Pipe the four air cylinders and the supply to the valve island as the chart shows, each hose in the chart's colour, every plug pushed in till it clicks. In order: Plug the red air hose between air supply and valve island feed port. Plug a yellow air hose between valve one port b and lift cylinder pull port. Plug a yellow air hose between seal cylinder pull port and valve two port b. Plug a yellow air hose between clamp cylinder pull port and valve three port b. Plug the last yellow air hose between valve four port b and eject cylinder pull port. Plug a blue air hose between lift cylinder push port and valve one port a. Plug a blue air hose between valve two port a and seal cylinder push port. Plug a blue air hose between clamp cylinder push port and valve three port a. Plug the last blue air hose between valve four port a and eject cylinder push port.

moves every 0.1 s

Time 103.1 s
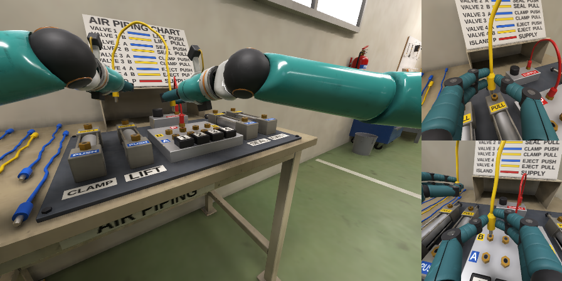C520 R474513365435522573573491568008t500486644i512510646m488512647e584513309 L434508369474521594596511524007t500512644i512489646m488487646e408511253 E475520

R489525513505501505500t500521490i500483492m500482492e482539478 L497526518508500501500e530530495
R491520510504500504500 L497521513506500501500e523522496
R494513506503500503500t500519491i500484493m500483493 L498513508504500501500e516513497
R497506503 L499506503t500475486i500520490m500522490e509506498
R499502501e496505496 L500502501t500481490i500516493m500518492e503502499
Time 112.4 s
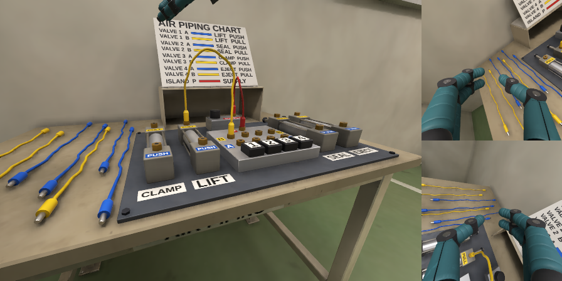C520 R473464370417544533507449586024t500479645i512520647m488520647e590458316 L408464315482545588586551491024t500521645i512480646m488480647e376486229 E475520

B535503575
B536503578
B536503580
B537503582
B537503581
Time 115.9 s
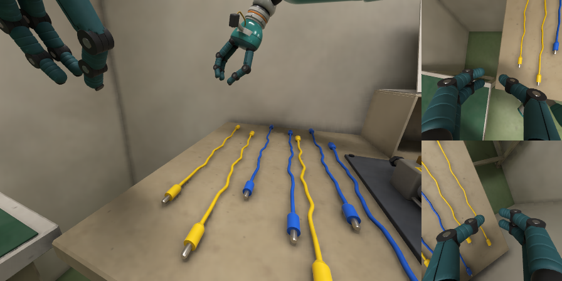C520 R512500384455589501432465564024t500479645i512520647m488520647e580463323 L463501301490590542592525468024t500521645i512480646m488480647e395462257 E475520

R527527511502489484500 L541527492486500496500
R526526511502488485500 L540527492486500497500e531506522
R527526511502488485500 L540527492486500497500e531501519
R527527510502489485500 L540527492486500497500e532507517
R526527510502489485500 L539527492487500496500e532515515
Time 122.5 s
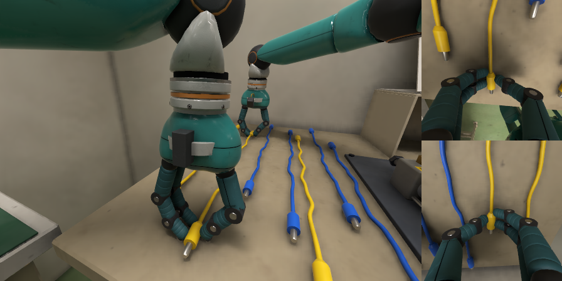C520 R535544394500600508407497537007t500486645i512510646m488511647e571476325 L494546291495600495593503463011t500514644i512486645m488485645e425486272 E475520

Lt500490496i500507498m500509497
Lt500479490i500515494m500517493
Lt500476486i500519491m500520491
Lt500476486i500520491m500521491
Lt500481490i500516493m500517493
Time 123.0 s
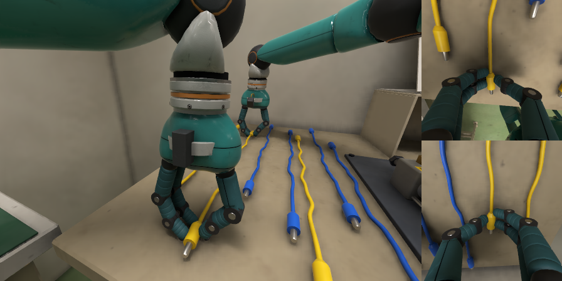C520 R535544394500600508407497537007t500486645i512510646m488511647e571476325 L494546291495600495593503463008t500511643i512487645m488486645e425486272 E475520

Lt500485493i500513495m500514495
hold
hold
Lt500486494i500512496m500513496
Lt500495498i500504498m500506498
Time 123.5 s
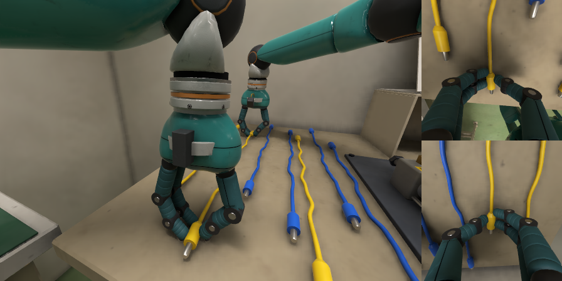C520 R535544394500600508407497537007t500486645i512510646m488511647e571476325 L494546291495600495593503463008t500512643i512487645m488486646e425486272 E475520

Lt500505501i500496500m500497500
Lt500509502i500493501m500494501
Lt500509502i500493502m500494501
Lt500509502
Lt500507502i500497501m500499500
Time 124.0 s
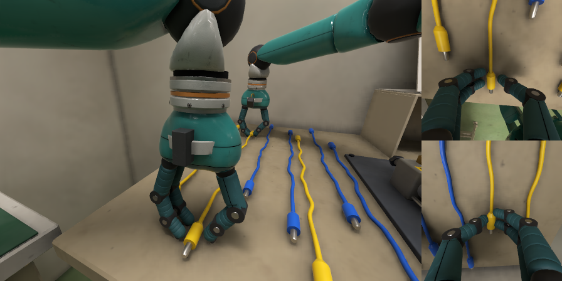C520 R535544394500600508407497537007t500486645i512510646m488511647e571476325 L494546291495600495593503463022t500519645i512481646m488480647e425486272 E475520

Lt500506501
Lt500505501
hold
L500499500
L500493500t500502501i500499500
L500486501t500495499i500504499m500503499
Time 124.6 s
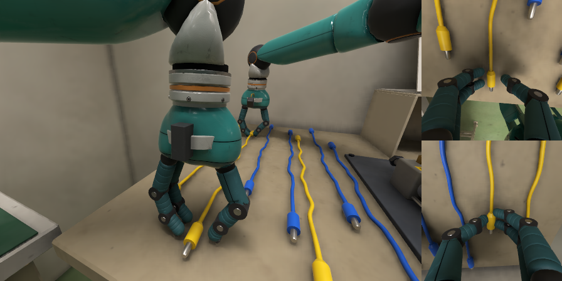C520 R535544394500600508407497537007t500486645i512510646m488511647e571476325 L494544291495600495593503463028t500525646i512479647m488480646e425485272 E475520

L500482501t500489497i500507498m500507498
L500485500t500497499i500501500m500499500
L500492500t500501501i500498501
Lm500496501
Lt500502501
Li500499500
hold
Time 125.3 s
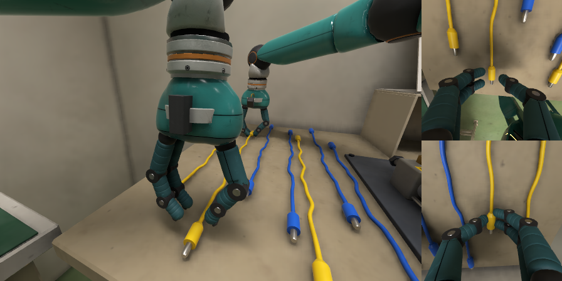C520 R535544394500600508407497537007t500486645i512510646m488511647e571476325 L494538291495600495593503463023t500521646i512481647m488480646e425482273 E475520

hold
L500507500500496500500
L499513501500494500500e500504499
Rt500527485i500480489m500476488 L499515501500496500500
Rt500528485i500479489 L499513501500498500500
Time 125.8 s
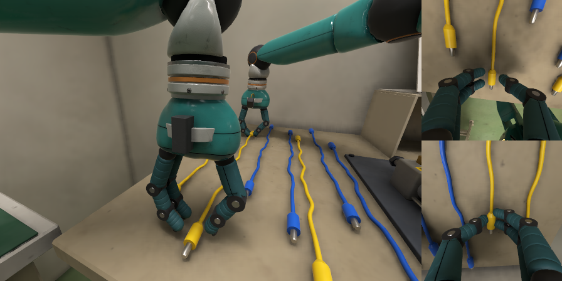C520 R535544394500600508407497537008t500486645i512510646m488511647e571476325 L494543291495600495595503468024t500521646i512480647m488480646e425484272 E475520

Rt500525487i500481491m500478490 L500511500
Rt500528485i500479490m500475488 L500508500
Rt500529483i500478488m500474487
hold
Rt500526486i500480490m500477489
Rt500529484i500478489m500474487
Lt500496500i500504500m500503500
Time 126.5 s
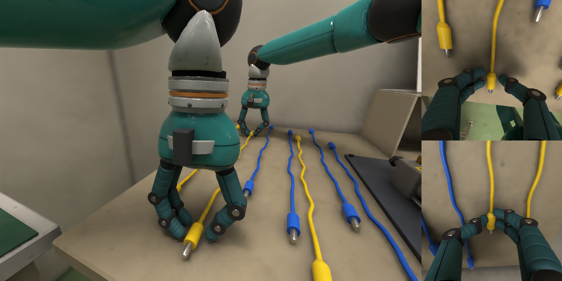C520 R535544395500600508407497537007t500486645i512510646m488511647e571476325 L494546291495600495595503469023t500520645i512480647m488480646e425485272 E475520

Lt500495500i500505500m500504500
Li500505500
Lt500495500i500505500m500504500
Lt500495500i500505500m500504500
Lt500495500i500505500m500504500
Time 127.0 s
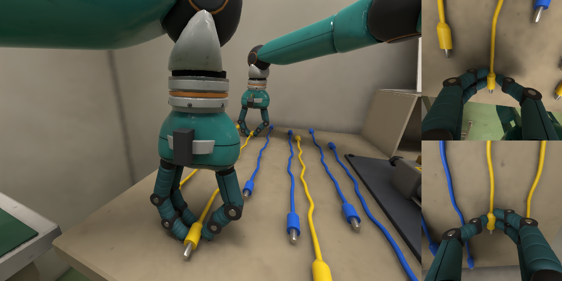C520 R535544395500600508407497537007t500486645i512510646m488511647e571476325 L494546291495600495595503469012t500515646i512486647m488485647e425485272 E475520

Lt500501500i500505500m500499500
Lt500494497i500504498m500504498
L499503500t500483491i500512494m500513494
Lt500472485i500519490m500521491
Lt500471484i500522489m500523490
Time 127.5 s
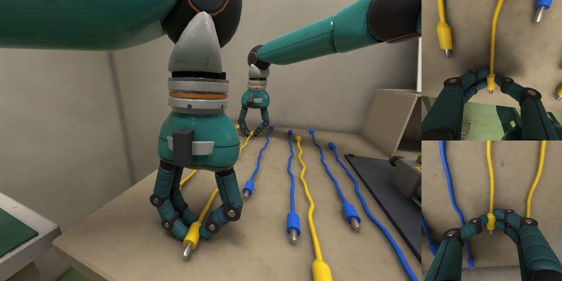C520 R535544394500600508407497537007t500486645i512510646m488511647e571476325 L494546291495600495595503469008t500512644i512489646m488486646e425486272 E475520

Lm500522490
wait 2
R500498500499500501500 L500498500501500500500
R500494500497500502500 L500494500503500500500
R501484498495501504500t500527485i500480489m500476488 L498484500506501500500t500475486i500520491m500521491
R501475495494502506500t500521489i500484492m500481491 L497475498508502500500t500481491i500515494m500516494
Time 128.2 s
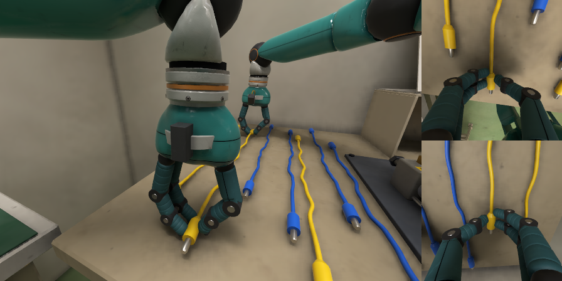C520 R536541394497600503408495538007t500486645i512510646m488511647e571475325 L493543291495600499595504469008t500512644i512488646m488486646e424484272 E475520

R501467492494503509500t500521490 L494466496511503501500
R502461489494504511500i500484493 L491460495513503503500
R503456487494506513500 L489455494513504505500
R503455486495507514500t500523489i500483492m500480491 L489453494513505506500t500479489i500517492m500517492e496462500
R503455486495507514500 L488452496513505506500t500477487i500519491m500519491e496458498
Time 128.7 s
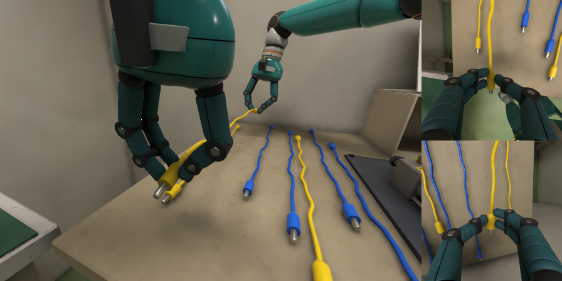C520 R536522389478597495413482546008t500486645i512511646m488511647e581468323 L489523290491597520592516465008t500512645i512488646m488486646e419468272 E475520

R503454488495507514500t500522489i500484492 L489452498513504506500t500474485i500521490m500522490e495449495
R503453492494508513500i500483492 L490452504513503504500t500475486m500521491e495451492
R504453495494508512500t500521490i500484493e508484495 L491452509513503502500t500478488i500518492m500518492e493461489
R505452498494508512500 L492451513512502501500t500481490i500516493m500516493e491470489
R505450500494508511500 L493450515512502500500e491470487
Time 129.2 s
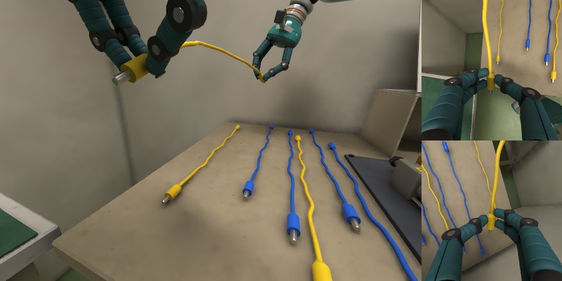C520 R537494383452587492429466561008t500486645i512510646m488511647e588460319 L483494293487587547588532465008t500512644i512488646m488486646e416446267 E475520

R505452500494509511500 L494452516512502500500e490463483
R504451499495509511500 L494451516513502500500e491464480
R505455499495508510500 L494454515512501499500e491476484
R504460500495507509500 L494459514510501499500e493483487
R502472500496505506500t500523489i500483492 L495471510507501500500
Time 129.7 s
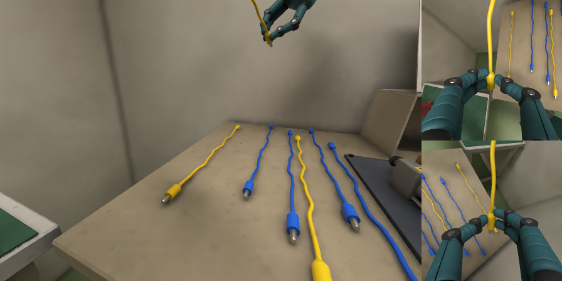C520 R539471383436576492445461574008t500486645i512510646m488511647e586453319 L480471301489577563588537470008t500512644i512488646m488486646e411431259 E475520

R501479500498503504500t500522489i500484492 L498479507506501500500
R501492500499501502500t500521490 L499492503
hold
hold
L500500500
R500500500
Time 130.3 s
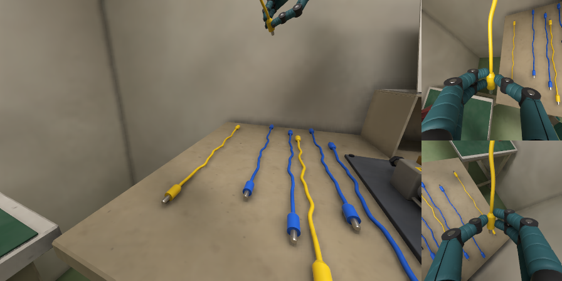C520 R540464383432573493450460577008t500486645i512510646m488511647e585451319 L479464303490572568587539471008t500512644i512488646m488486646e411429257 E475520

B497498495
B491494486
B485490476
B479486467
B473482459
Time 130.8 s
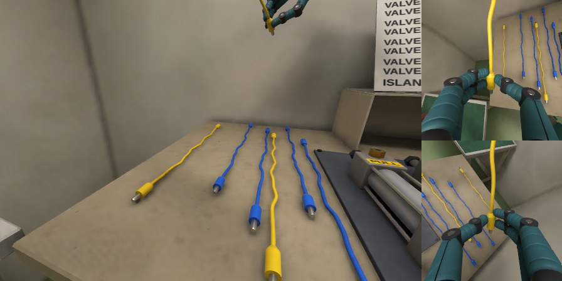C520 R540464383432573492450460577008t500486645i512510646m488511647e582450321 L479464303490573568587539471008t500512644i512488646m488486646e408429256 E475520

B467479450
B462476442
B458474435
B455472430
B452470426
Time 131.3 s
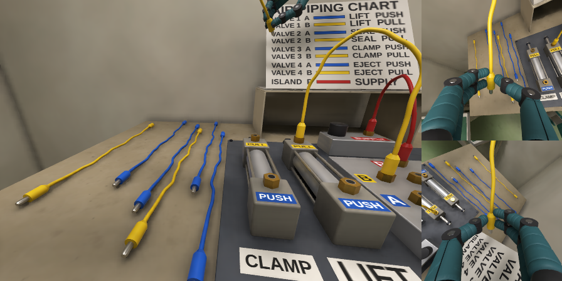C520 R540464383432573493450460577008t500486645i512510646m488511647e579451322 L479464303490573568587539471008t500512644i512488646m488486646e407429256 E475520

B449469423
B447468420
B447468419
B447469419
B448469420
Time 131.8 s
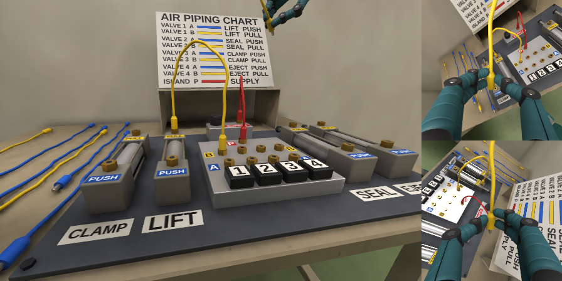C520 R540464383431572492450460577008t500486645i512510646m488511647e579451322 L479464304489573568587539471008t500512644i512488646m488486646e406429256 E475520

B449469422
B452470426
B455473431
B459475437
B464477444
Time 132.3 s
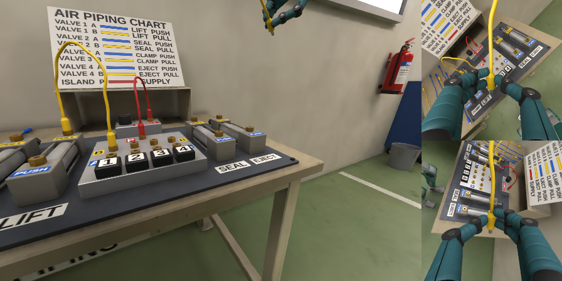C520 R540464383431572493450460577008t500486645i512510646m488511647e580451322 L479464303489572568587539472008t500512644i512488646m488486646e407429257 E475520

B469480452
B475483459
B480487468
B486491478
B493495488
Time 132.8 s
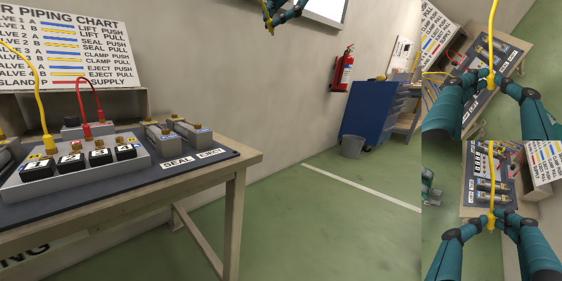C520 R540464383431572493450460577008t500486645i512510646m488511647e584451320 L479464303489572568587540472008t500512644i512488646m488486646e410429257 E475520

hold
hold
hold
hold
hold
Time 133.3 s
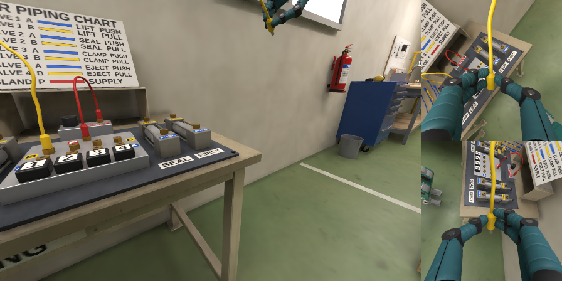C520 R540464383432573493450460577008t500486645i512510646m488511647e585451319 L479464303490572568587539471008t500512644i512488646m488486646e411429257 E475520

hold
hold
hold
L500500500
hold
R497500500500501501500 L497500501
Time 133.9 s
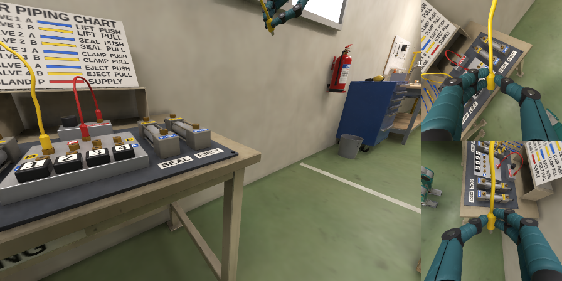C520 R540464383432573493450460577008t500486645i512510646m488511647e585451319 L479464303490572568587539471008t500512644i512488646m488486646e411429257 E475520

R490500499500503502500 L492500502502499500500
R480500497499505503500 L483500504504497499500
R469501496498508506500 L473501507506495499500
R459501495498511508500 L464501509508493499500
R452501494498513509500t500523489i500483492 L459501510509492499500
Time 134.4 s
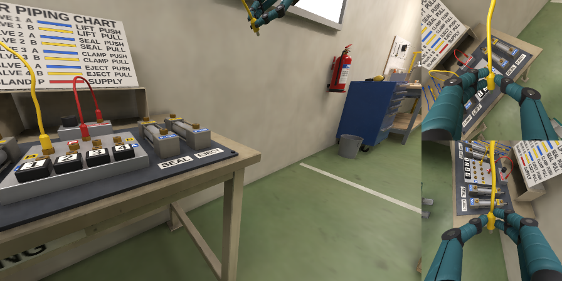C520 R529464382427568498460459582008t500486645i512510646m488511647e591455317 L470464306487568572589540479008t500512644i512488646m488486646e402432253 E475520

R450500493498514510500t500525486i500481490m500478489e514507493 L457501511510492499500
R449501493498515511500t500528484i500479489m500475487e510505496 L456501512510492500500
R449501494498514511500t500529484i500478489m500474487e504505498 L456501512510492500500e474512478
R448501494498514511500 L457502512510492499500e476510477
R448499494498515510500 L457500511511492499500e476510475
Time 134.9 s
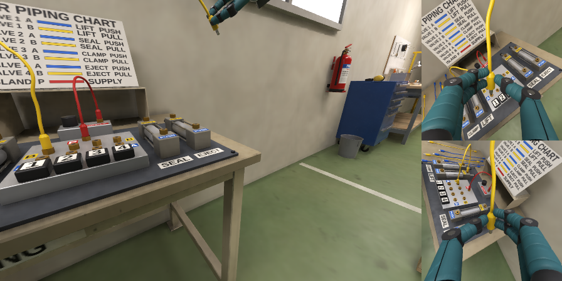C520 R499464379417553519493457590007t500486645i512510646m488511647e594458315 L444464313475552582592540502008t500512644i512488646m488486646e388439241 E475520

R448505494498514509500 L456503511510492499500e479515479
R448502494498514510500 L456501512510492499500e481515479
R448499494498514511500 L457500512511492499500e484511479
R452507495497514510500 L463508512510492499500
R458512497497513510500 L472514512510491498500
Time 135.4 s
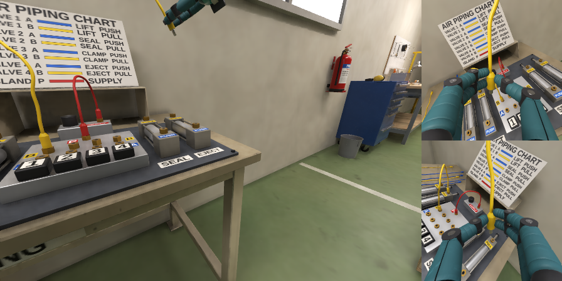C520 R474465378416541537521462590007t500486645i512510646m488511647e585457320 L423464319465539585591536521008t500512644i512488646m488486646e378446231 E475520

R468521500496511509500 L485526513509490497500e500533515
R477532504495510508500 L498538514508489495500e508552530
R484540507495509508500t500524487i500481491m500478489 L508546514508488494500t500478489i500518492m500518493e516566537
R488544509495509508500t500521490i500484493m500481491 L513550514508487494500t500476486i500520490m500520491e523572535
R490545510495509508500 L515552514508487494500t500473484i500522489m500523489e529574529
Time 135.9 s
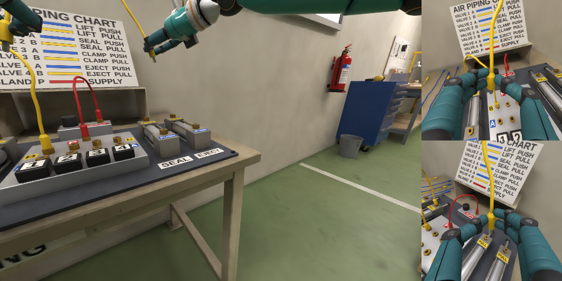C520 R460481379419531550543474587008t500486645i512510646m488511647e576470324 L419483326451529582587524543008t500512644i512488646m488486646e383474245 E475520

R489544510495509508500 L514552513508487494500e534573520
R489543509495508507500 L512550513508488495500e535569511
R488540510497507507500t500523489i500483492m500480491 L509546514507490497500e534563502
R487537511499505507500t500522489 L503541514507493499500e529554493
R486533511501503507500 L497536514507496501500e521544487
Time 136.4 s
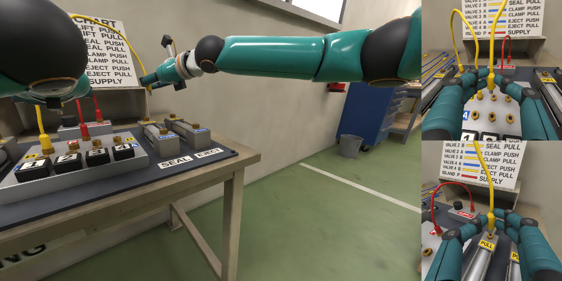C520 R454504385423525558557488581008t500486645i512510646m488511647e567495322 L425509333437524574577509563007t500511644i512488646m488486646e401509249 E475520

R486528510503502507500 L492530513507499503500e514533485
R487525509504501506500t500524488i500482491m500479490 L490525512506500504500e510525486
R489520508504501505500t500521490i500484493m500481492 L491520511505501504500t500475486i500521490m500521490e508519488
R492515506 L494515508503501503500t500481490i500516493m500517493e506513492
R495509503501500502500 L496508504502500502500m500516493e504508495
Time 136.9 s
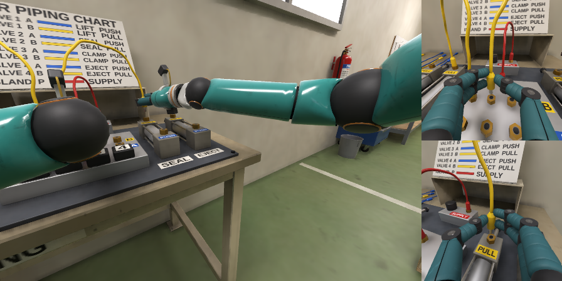C520 R446518390422514561560490579008t500486645i512511646m488511647e557510316 L421524340434513574575506566008t500512644i512488646m488486646e407522243 E475520

L499503501
R500501501
L500500500
hold
hold
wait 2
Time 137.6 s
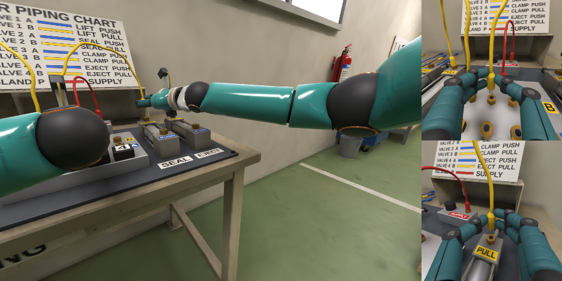C520 R446519390422513561560490579008t500486645i512511646m488511647e556511316 L421524340434511574575506566008t500512644i512488646m488486646e408523242 E475520

R500504500 L500504501
R500509501 L500509502e506507497
R500511501 L500511502e508511495
R500509501 L499510501e507510494
R501508500 L500507500e506508495
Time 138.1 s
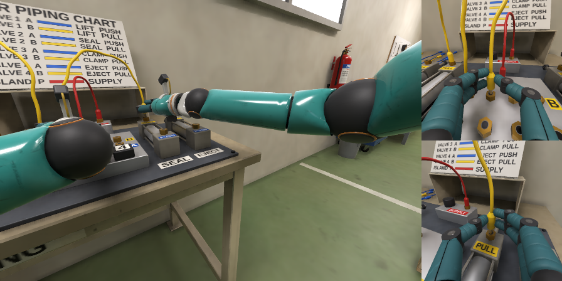C520 R446523391422513561560490579008t500486645i512511646m488511647e555513314 L420529341434511574575506566008t500512644i512488646m488486646e410526241 E475520

R501506500 L500506500e505507495
L500504500e503505497
Rt500522489i500483492m500479490 Lt500480490i500517493m500517493
Rt500525487i500481491m500477489 Lt500477487i500519491m500520491
Rt500528484i500479489m500475487 L500502500499500500500t500475485i500521489m500522490
Rt500529483i500478488m500474486 Lt500474485i500522489m500523490
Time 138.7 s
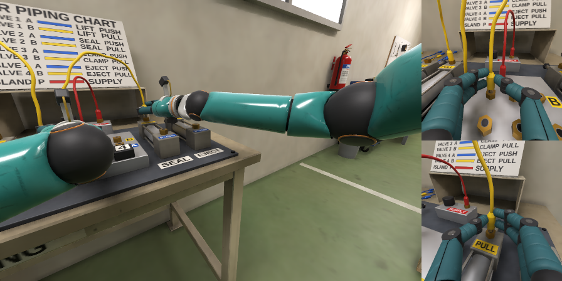C520 R446524391422512561560490579008t500486645i512511646m488511647e554514314 L420530341434511574575506566008t500511644i512488646m488486646e412528240 E475520

hold
hold
R500505500500500499500 L500505500498500498500
R500508500499500498500 L501508499496500496500e506506496
R500513500498501497500 L501511500494500495500e509508495
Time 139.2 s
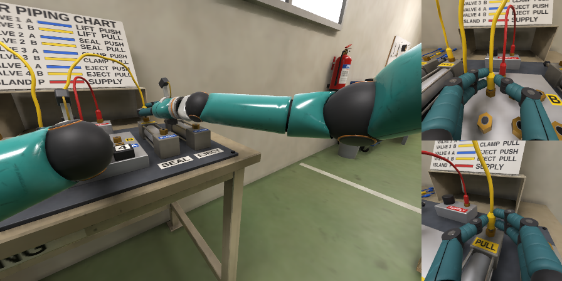C520 R446525391422513561560489579007t500486645i512510646m488511647e554514314 L421531341434516574575506566007t500511644i512488646m488486646e413529239 E475520

R500514500498501497500 L500513500493500495500e508508496
R500517500498500498500 L500517500e507509495
R500519501 L500520500e507510494
R500516501 Le505506496
L499516501497500498500
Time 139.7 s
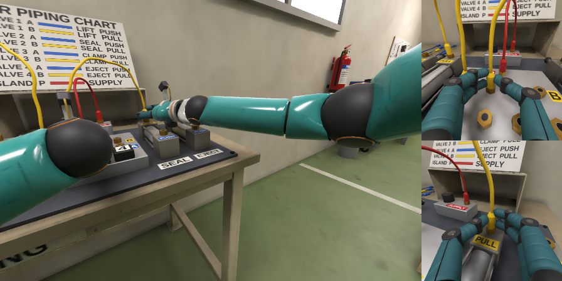C520 R446527391422514561560489579007t500487644i512511646m488512647e553515314 L420533341435519573575506565008t500511644i512488646m488485647e416532238 E475520

L499515501
hold
R500515501
R500511501 L500511501
R500506500 L500506501e505505497
R500502500 L500501501e507506497
R500499500 L500498500e506504498
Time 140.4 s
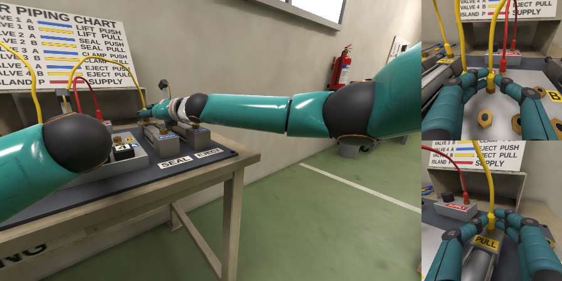C520 R446526391422515561560489579007t500487644i512511646m488512647e554514314 L421532341435521573575507565007t500511644i512488646m488486647e418533237 E475520

R500498500 L500497500e503501499
Le502499500
Rt500526486i500479490m500475488 Lt500476487i500520491m500521490
Rt500521489i500483492m500479490 Lt500474485i500522490m500523489
Rt500523489i500482492m500478490
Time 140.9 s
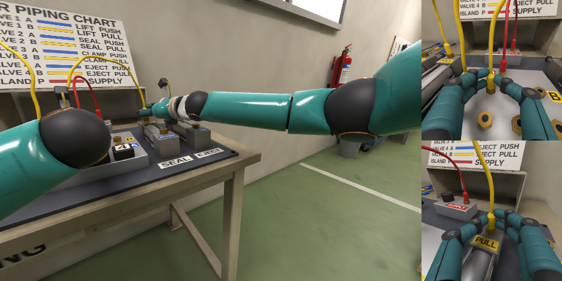C520 R446526390422516561560489579008t500487644i512511646m488512648e555513314 L421532341435522573576507565007t500511644i512488646m488486647e419534236 E475520

Rt500516493i500488495m500485493 Lt500482490i500515493m500516492
Rt500503498i500500499m500498497 Lt500497498i500502498m500504497
Rt500494501i500508501m500507499 Lt500508501i500493500m500496499
Rt500493500i500509500m500508499 L501499500t500510501i500492501m500495500
Rt500492501i500509501m500508500 Lt500510502i500492502m500495501
Rt500496500i500504500m500504500 Lt500505501i500496501
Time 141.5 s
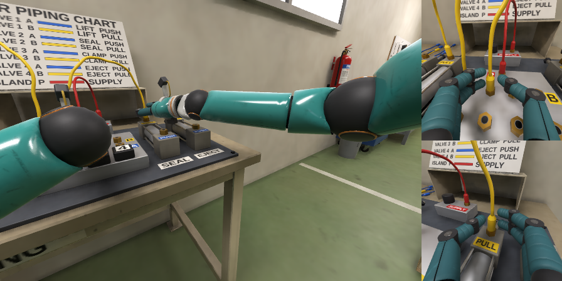C520 R446525391422516561560489579020t500481645i512518646m488518646e555513315 L421531341435522573576507565020t500519645i512482646m488482646e419534237 E475520

Rt500499500m500501500 Lt500501500i500499500m500499500
hold
hold
L499502499
R500502500
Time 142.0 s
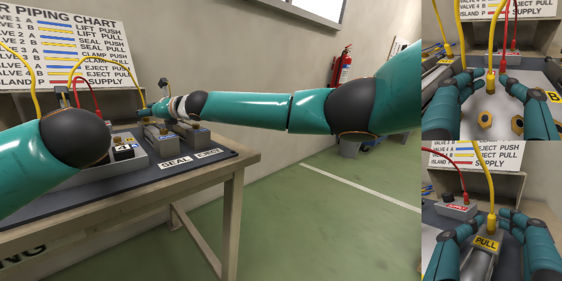C520 R446526390422516561560490579025t500478645i512520646m488520646e555513315 L421532341435522573576507565024t500521645i512480647m488480646e419534237 E475520

R502501499 L501501498
R507498495 L505498494
R512495492 L510495489
R517490488 L514491484
R521485485 L516486480
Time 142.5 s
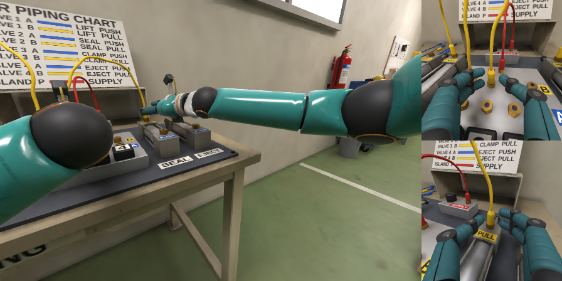C520 R451524387422516561560489579025t500478645i512520646m488520646e561513314 L424529336435522573576507565024t500521645i512480647m488480646e420536235 E475520

R523477483 L518477478e502502500
R524469483500499499500 L517469477499501501500e500498504
R520465484502497496500 L508464480497504503500e493494504
R514465486503494494500 L497461484495508504500e483490502
R510465489505492492500 L487461487492511506500e473485501
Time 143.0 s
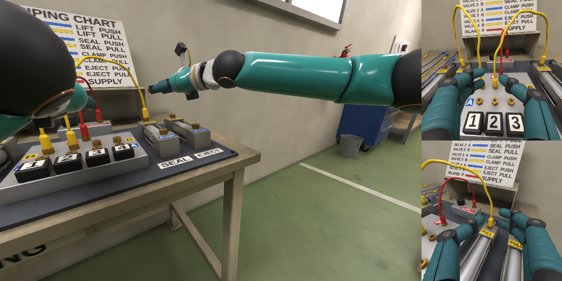C520 R462507379421518558556485581025t500478645i512520646m488520646e577502317 L430513325440523576580512559024t500521645i512480647m488480646e417534235 E475520

R507465491505490490500 L481461488491513507500e467481499
R507466492506490489500 L479460489491514508500e464477499
R507466492506490489500 L479460490491515508500e465474499
R507467491505490489500 L479460490490515507500e467472499
R507464492505490489500 L479460490490515507500e468469499
